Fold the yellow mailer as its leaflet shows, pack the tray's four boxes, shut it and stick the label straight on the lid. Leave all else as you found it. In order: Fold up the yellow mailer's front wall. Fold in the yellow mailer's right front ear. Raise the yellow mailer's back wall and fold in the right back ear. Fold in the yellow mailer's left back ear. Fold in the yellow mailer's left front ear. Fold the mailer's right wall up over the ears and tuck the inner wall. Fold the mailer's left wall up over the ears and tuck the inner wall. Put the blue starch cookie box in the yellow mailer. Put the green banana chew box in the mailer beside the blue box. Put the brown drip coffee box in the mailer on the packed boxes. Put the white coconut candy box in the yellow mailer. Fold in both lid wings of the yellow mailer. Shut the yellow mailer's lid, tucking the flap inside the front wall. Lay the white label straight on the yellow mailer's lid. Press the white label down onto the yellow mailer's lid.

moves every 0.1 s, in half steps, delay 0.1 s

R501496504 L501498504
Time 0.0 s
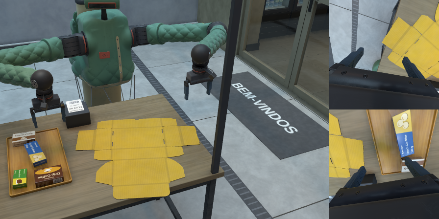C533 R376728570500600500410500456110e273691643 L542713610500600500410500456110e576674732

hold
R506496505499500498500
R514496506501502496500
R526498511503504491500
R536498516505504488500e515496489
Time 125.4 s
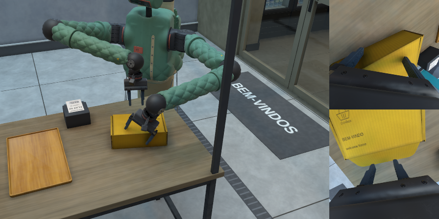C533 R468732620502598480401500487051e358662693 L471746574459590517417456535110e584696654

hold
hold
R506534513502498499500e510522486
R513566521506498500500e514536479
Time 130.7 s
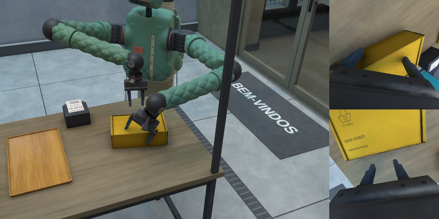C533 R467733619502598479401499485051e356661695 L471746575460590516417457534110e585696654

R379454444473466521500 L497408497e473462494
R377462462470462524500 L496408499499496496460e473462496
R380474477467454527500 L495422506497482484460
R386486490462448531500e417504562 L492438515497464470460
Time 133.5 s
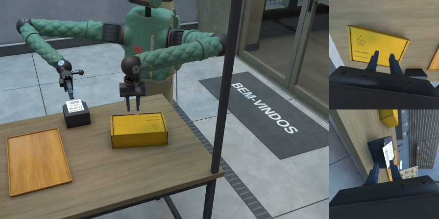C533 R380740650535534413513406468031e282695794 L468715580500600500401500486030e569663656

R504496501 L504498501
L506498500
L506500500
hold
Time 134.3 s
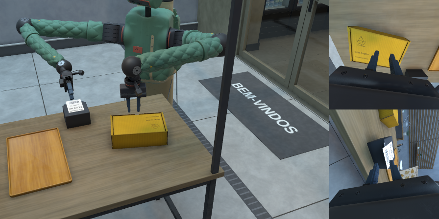C533 R381740649535534413513406468031e283695792 L468715580501600500401501486030e570663656

R523506455
R518502463
R510498480
hold
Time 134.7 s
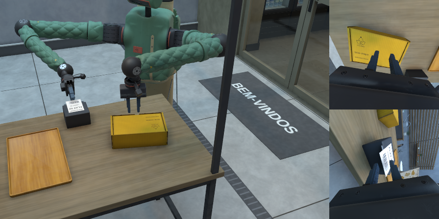C533 R384741641535534413513406468031e284694782 L468715580500600500401501486030e570663656

hold
R501496504500502500470
R503496501
R503496501500500500500
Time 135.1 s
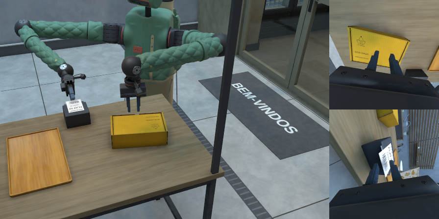C533 R384741641534534413513406468021e284694782 L468715580500600500401501486030e570663656

hold
hold
hold
R501504502 L503498501
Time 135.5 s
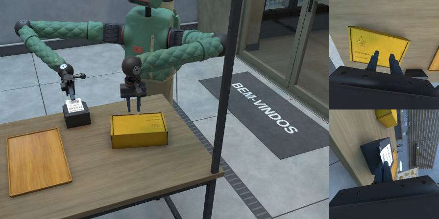C533 R384740641535533412512406469002e284695782 L468715580500600500401500486030e570663656

hold
hold
R499492509
R496476514
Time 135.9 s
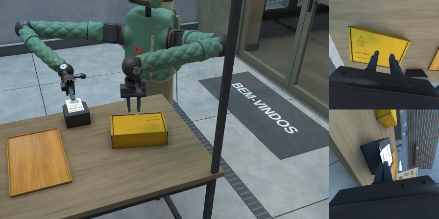C533 R384739641535533412512406470000e284694782 L468715580500600500401500486030e570663656

R491456526
R491438530e502458527
R496436527e504460520
R507440508501502502500
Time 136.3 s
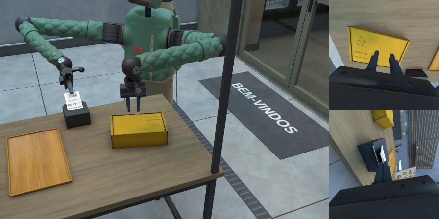C533 R382729646535534413512406468000e284688790 L468715580500600500401501486030e570663656

R530458461501506502500
R555474415500510500500
R573484385500514500500
R578488381500516500500e557468331
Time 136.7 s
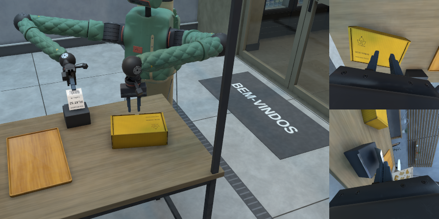C533 R392723631529535411511406467000e289681769 L468715579500600501401501486030e570663656

R576486383500516500500e568472338
R577486385498514501500e578478343
R581488390498514501500e584486349
R584490402500514500500e587490363
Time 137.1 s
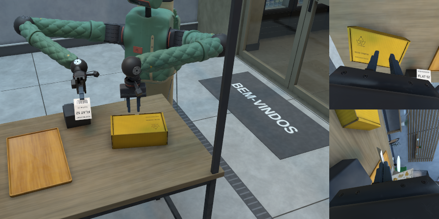C533 R407721607520535408508406466000e304675739 L468715580500600500401501486030e570663656

R590494421500512500500e587496376
R592498446498510501500e582500394
R592500473e571502414
R593500489e565506427
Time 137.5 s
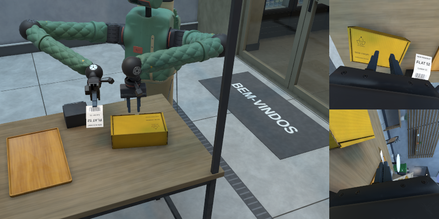C533 R426721594513535407505406466000e320672718 L468715580500600500401500486030e570663656

R595502503e566510431
R600506512e565506435
R606508517e571508433
R604506517e572508437
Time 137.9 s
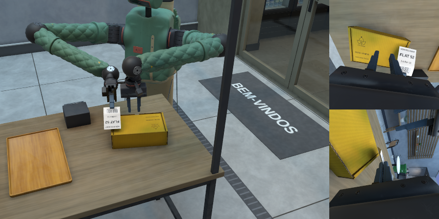C533 R447723596513534407505406466000e333672706 L469715580500600500401500486030e570663656

R604508517e577512438
R595506516e573510445
R561502512
R521498506
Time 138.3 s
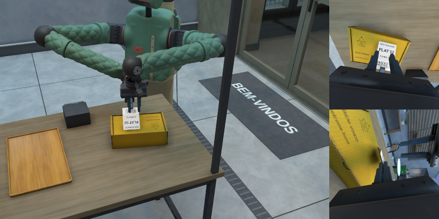C533 R466725598513534407506406466000e346672696 L469715580500600500401500486030e570663656

hold
hold
hold
hold
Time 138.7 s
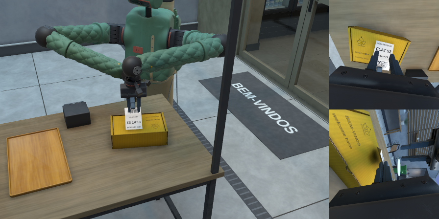C533 R466725598513534407505406466000e346672696 L469715580500600500401500486030e570663656

R499496503 L499496504
R497496503 L497494505
hold
hold
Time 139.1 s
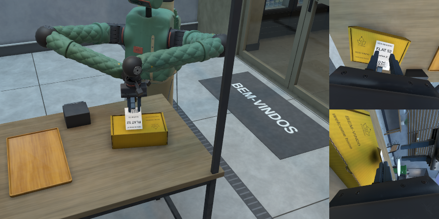C533 R466725598513534407505406466000e346672696 L469715580500600500401500486030e570663656

hold
R497512505
R499528509
R497536511
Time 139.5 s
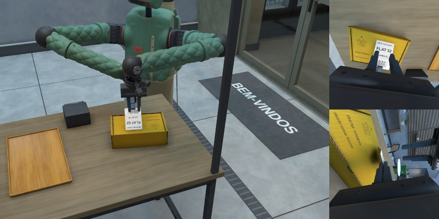C533 R465728599513534407505406466000e346674696 L469715580500600500401500486030e570663656

R498530513
R497526518e498524494
R498522520e498522494
R497520518e497518497
